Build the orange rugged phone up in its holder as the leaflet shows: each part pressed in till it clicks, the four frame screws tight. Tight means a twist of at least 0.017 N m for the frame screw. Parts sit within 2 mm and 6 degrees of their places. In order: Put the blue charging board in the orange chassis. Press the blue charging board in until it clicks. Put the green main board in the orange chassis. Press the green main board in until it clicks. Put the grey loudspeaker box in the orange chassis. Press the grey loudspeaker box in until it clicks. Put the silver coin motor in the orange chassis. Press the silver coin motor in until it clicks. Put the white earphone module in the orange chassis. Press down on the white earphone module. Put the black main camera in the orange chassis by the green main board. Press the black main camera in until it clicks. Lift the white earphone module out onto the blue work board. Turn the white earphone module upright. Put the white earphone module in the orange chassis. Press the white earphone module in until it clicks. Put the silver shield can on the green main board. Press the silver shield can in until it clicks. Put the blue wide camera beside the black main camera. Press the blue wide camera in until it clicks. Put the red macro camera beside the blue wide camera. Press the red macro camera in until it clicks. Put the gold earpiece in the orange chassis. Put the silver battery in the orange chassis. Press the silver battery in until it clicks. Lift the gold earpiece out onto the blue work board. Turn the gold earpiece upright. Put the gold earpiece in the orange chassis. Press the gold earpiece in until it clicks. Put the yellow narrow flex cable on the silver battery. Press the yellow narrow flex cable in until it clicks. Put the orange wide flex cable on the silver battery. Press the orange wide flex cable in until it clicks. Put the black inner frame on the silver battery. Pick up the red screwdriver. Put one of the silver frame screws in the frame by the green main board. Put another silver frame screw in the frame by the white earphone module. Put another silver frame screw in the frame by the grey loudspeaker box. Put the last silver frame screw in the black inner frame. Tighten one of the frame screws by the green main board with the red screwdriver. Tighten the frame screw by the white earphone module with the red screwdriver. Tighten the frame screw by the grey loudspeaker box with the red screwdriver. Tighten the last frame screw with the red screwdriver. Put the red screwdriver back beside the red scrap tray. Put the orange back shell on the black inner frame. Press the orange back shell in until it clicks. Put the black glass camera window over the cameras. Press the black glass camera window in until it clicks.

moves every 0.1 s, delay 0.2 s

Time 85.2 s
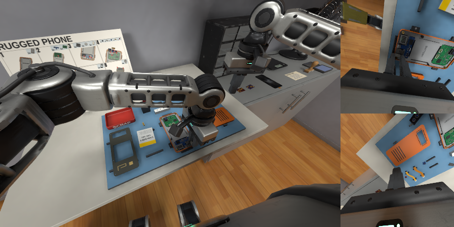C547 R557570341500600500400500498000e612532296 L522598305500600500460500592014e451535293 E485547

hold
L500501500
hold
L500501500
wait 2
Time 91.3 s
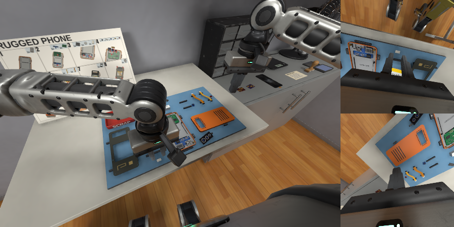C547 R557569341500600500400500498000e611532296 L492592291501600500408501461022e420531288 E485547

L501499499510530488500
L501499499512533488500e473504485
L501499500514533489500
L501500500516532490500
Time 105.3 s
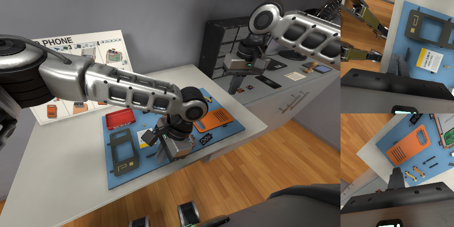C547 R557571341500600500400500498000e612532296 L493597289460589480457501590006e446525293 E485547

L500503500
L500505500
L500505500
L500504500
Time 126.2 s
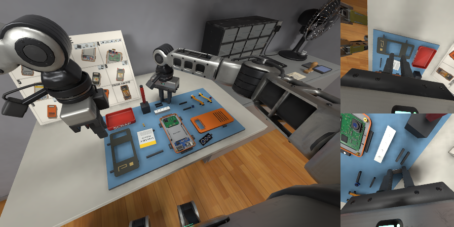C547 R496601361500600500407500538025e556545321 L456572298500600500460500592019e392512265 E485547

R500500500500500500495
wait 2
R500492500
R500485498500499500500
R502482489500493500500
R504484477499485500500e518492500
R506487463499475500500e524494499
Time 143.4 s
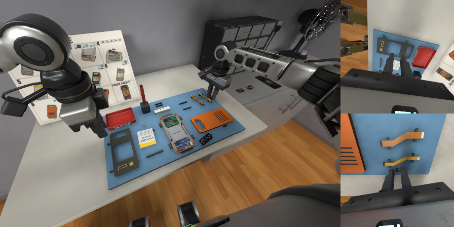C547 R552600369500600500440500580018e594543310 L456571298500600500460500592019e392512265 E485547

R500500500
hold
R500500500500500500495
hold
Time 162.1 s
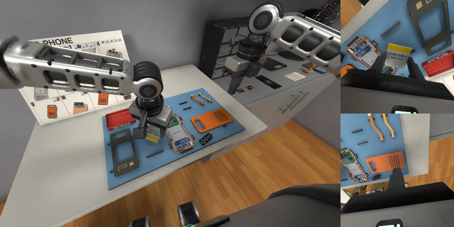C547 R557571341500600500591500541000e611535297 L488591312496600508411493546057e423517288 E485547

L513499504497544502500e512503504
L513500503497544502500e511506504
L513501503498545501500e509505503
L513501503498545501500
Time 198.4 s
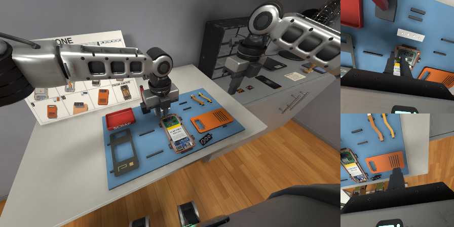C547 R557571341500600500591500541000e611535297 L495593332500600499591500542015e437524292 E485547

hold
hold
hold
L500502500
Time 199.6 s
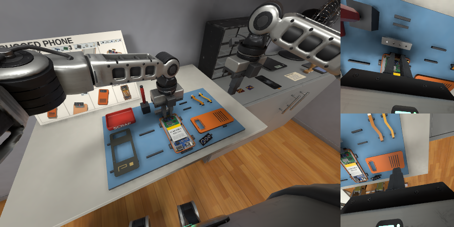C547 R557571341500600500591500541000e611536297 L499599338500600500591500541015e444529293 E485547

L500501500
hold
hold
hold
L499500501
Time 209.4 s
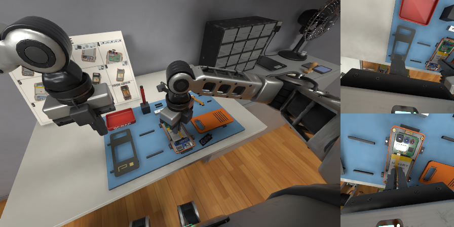C547 R507595315500600500563500577006e578552315 L456572298500600500591500541000e393510265 E485547

R500506500
hold
R500501500500500500506
hold
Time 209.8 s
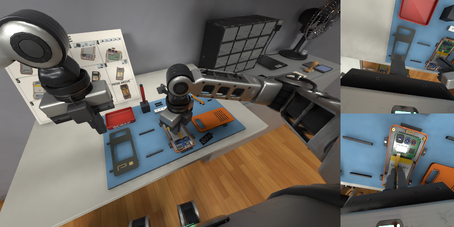C547 R507597316500600500563500578006e579553315 L456570298500600500591500541000e393510265 E485547

hold
hold
hold
R500495500
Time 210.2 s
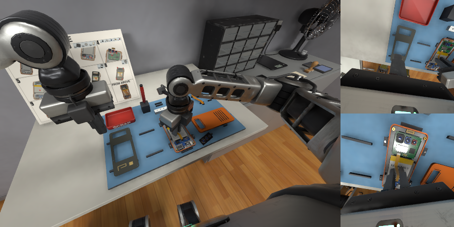C547 R507598316500600500563500578012e579553315 L456570298500600500591500541000e393510265 E485547

R500491500500500500488
R500493500
hold
hold
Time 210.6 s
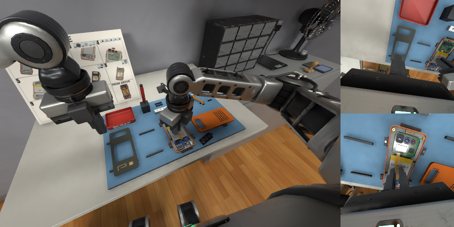C547 R507596316500600500563500577000e578552315 L456570298500600500591500541000e393510265 E485547

R500501500
R500505500
R500508500
R500509500
R500508500
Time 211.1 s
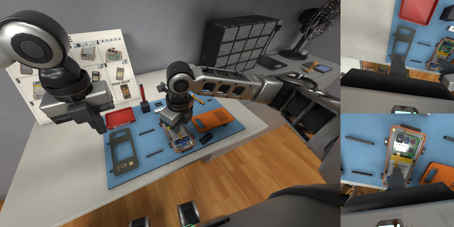C547 R507596316500600500563500578000e578552315 L456570298500600500591500541000e393510265 E485547

R500509500
R500513500
hold
R501513500
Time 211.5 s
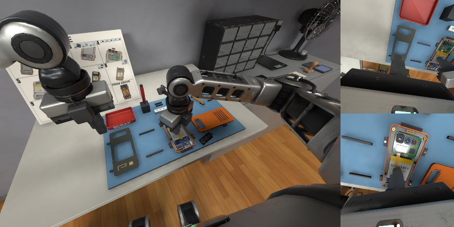C547 R507598316500600501563500578000e579553315 L456570298500600500591500541000e392510265 E485547

hold
hold
R500499500
R502487502
R507480513
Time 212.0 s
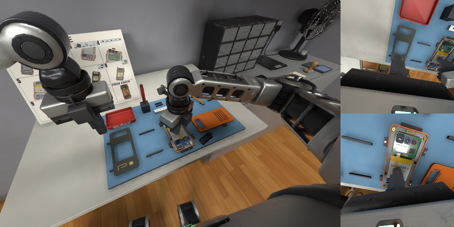C547 R507598316500600501563500577000e579553315 L456571298500600500591500541000e393510265 E485547

R515481525500500500519
R523487540
R529492550
R531495553
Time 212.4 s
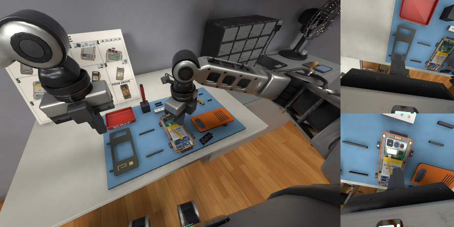C547 R512591324500600500563500578013e581549315 L456570298500600500591500541000e393510265 E485547

R532498553
R531502553
R529505551
R523507541
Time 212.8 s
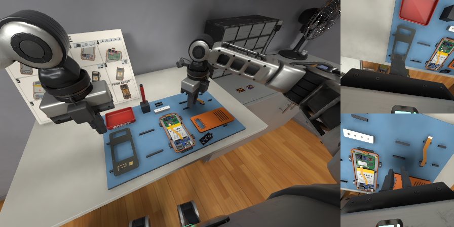C547 R526589347500600499563501577019e588546313 L456570298500600500591500541000e393510265 E485547

R516508529
R509506515
hold
hold
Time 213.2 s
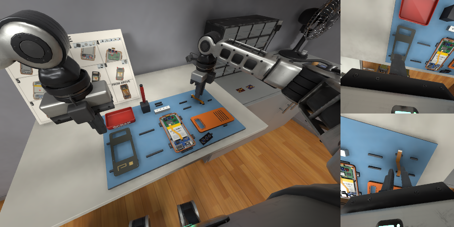C547 R535592363500600499563501577019e587545314 L456570298500600500591500541000e393510265 E485547

hold
hold
hold
R500506500
R500511500
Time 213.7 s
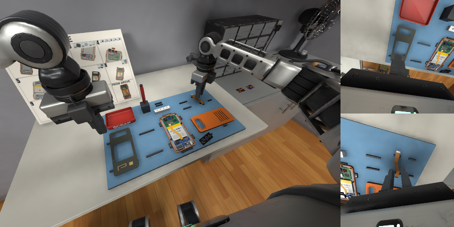C547 R535592363500600500563500578019e587545314 L456570298500600500591500541000e393510265 E485547

R500512500
R500511500
R499508500
R499505500
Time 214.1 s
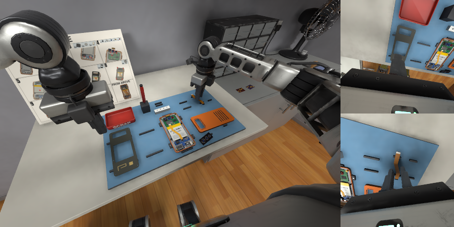C547 R535596363500600500563500577019e587546313 L456570298500600500591500541000e393510265 E485547

hold
hold
R500500500500501500496
hold
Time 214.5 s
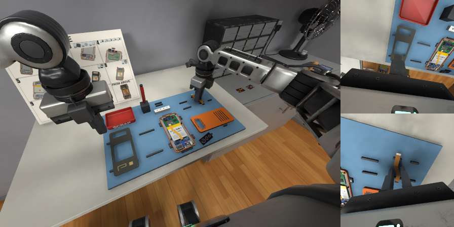C547 R535598363500600500563500577019e587548313 L456570298500600500591500541000e393510265 E485547

hold
R500500500500500500495
hold
hold
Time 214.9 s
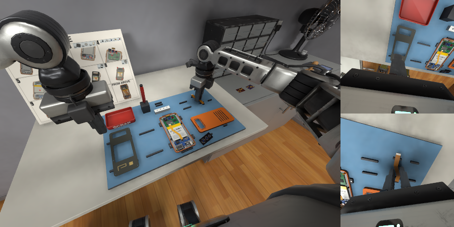C547 R535598363500600500564500577015e587548313 L456570298500600500591500541000e393510265 E485547

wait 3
R500500500500500500503
hold
hold
R500500500500500500495
hold
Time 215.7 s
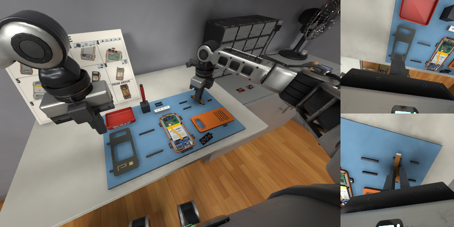C547 R535598363500600500564500577013e587548313 L456570298500600500591500541000e393510265 E485547

hold
hold
R500500500500500500497
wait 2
R500492500
R499485498e502492501
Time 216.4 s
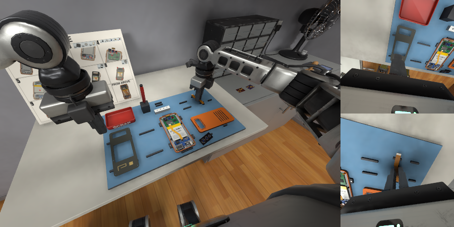C547 R535598363500600500564500577009e587548313 L456570298500600500591500541000e393510265 E485547

R494483488e505490500
R487486475e506495498
R480489462
R475492453500499500500
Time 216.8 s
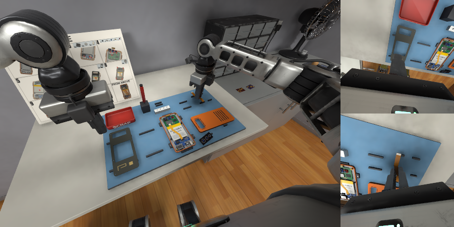C547 R533592359500600500564500577009e588545313 L456570298500600500591500541000e393510265 E485547

R473496448
R473499447
R473503448
R474506451
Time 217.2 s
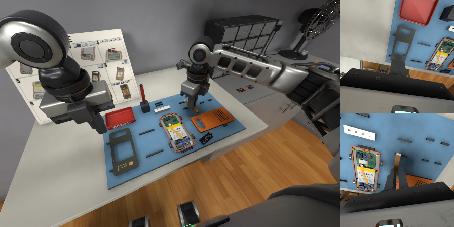C547 R522589338500600501563499577009e589546313 L456570298500600500591500541000e393510265 E485547

R479508461
R485509473
R492507486
hold
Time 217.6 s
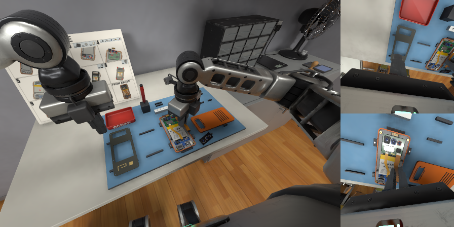C547 R512592319500600501563499577009e583550314 L456570298500600500591500541000e393510265 E485547

hold
R500500500
R500501500
R500506500
R500510500
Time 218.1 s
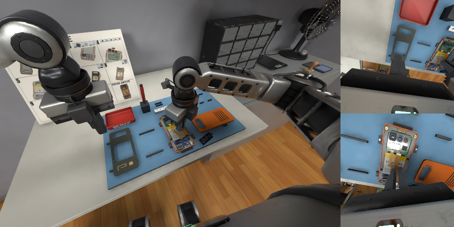C547 R511593317500600500563500577009e582551314 L456570298500600500591500541000e393510265 E485547

R500509501
R500506501
R500504500
R500502500500500500506
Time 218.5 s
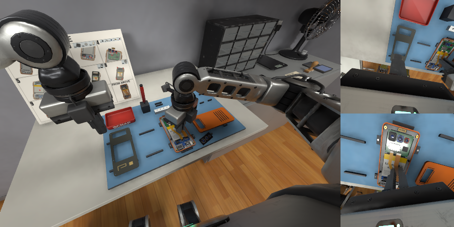C547 R511597317500600500563500577009e582553314 L456570298500600500591500541000e393510265 E485547

hold
hold
hold
R500499500
R500495500
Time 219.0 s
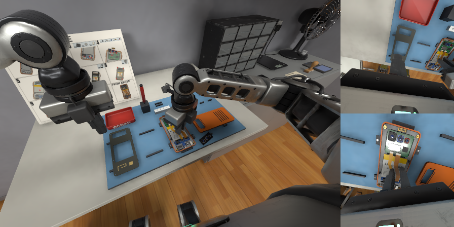C547 R511597317500600500563500577015e582553314 L456570298500600500591500541000e393510265 E485547

R500492500
hold
R500498500
hold
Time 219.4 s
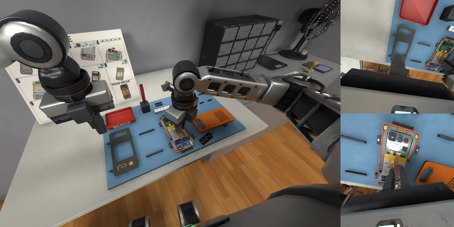C547 R511595317500600500563500577015e582552314 L456570298500600500591500541000e393510265 E485547

R500500500500500500485
hold
hold
hold
R500501500
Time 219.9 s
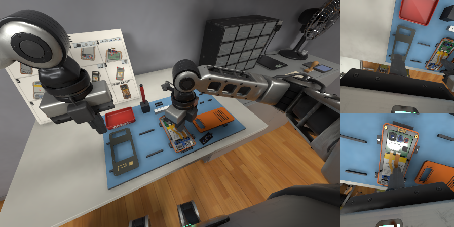C547 R511595317500600500563500577000e582552314 L456570298500600500591500541000e393510265 E485547

R501503501
R502504502
R501504501
R500504500
R500503500
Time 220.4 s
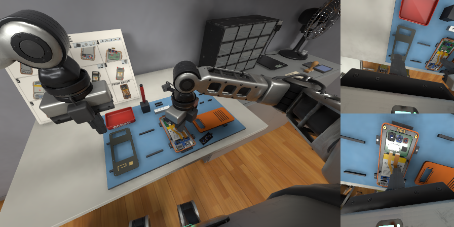C547 R511596318500600500563500577000e582552314 L456570298500600500591500541000e393510265 E485547

hold
hold
R500503500
R500506500
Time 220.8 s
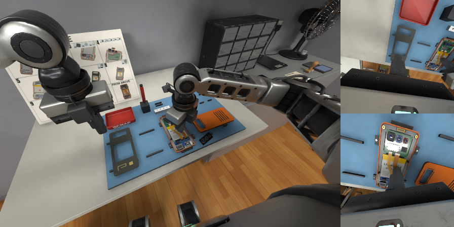C547 R511597318500600500563500577000e583553313 L456570298500600500591500541000e393510265 E485547

R500510500
R500513500
hold
R500513500
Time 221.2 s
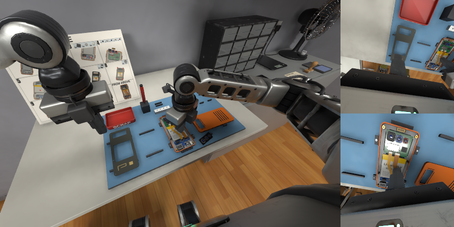C547 R511598318500600501563499578000e583553314 L456570299500600500591500541000e392510265 E485547

hold
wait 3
R500499500e501497501 L503512502500500500540
R502486501e501490503 L507526501500501500540
R509477505 L511536500500501500540
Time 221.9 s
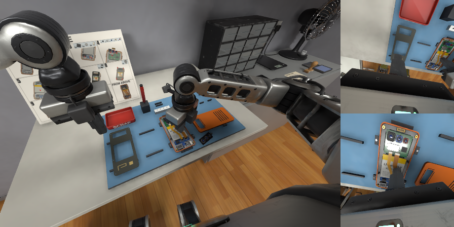C547 R511598318500600500563500577000e583553314 L456571299500600501591500541000e393510265 E485547

R518476509 L512541499500501500540
R529476515 L510537500500500500540
R536474518 L506527500500500500517
R540474519 L502514499
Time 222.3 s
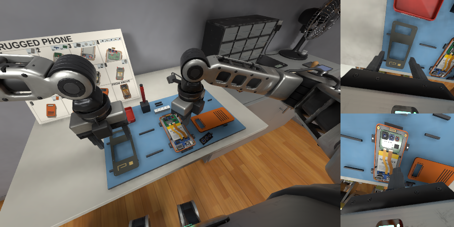C547 R517589321500600500563500578000e586548313 L461587298500600500592500540079e395516270 E485547

R541476521
R542477521 L500500500
R542479521
R542482521 L500500500
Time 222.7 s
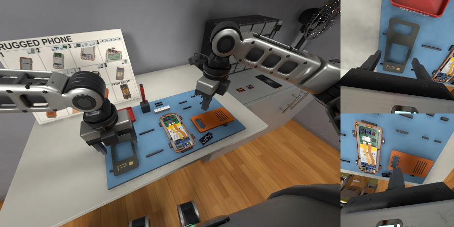C547 R535577330500600500563500577000e599542307 L462592298500600500592500540085e397520272 E485547

R541485521
R534492517
R524498512
R512501506
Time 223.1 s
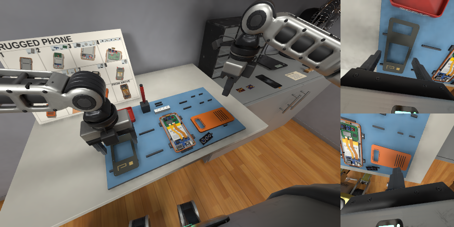C547 R553570339500600500563500577000e608537300 L462592298500600500592500540085e397520272 E485547

R504501502
hold
hold
hold
hold
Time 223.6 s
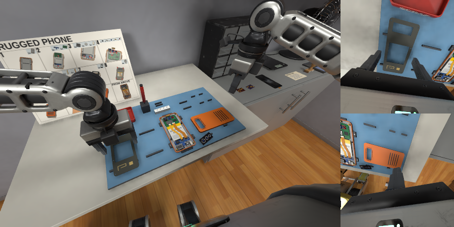C547 R557570341500600500563500577000e610537297 L462592298500600500592500540085e397520272 E485547

hold
R499500500
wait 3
L500506500e501499501
L500511500
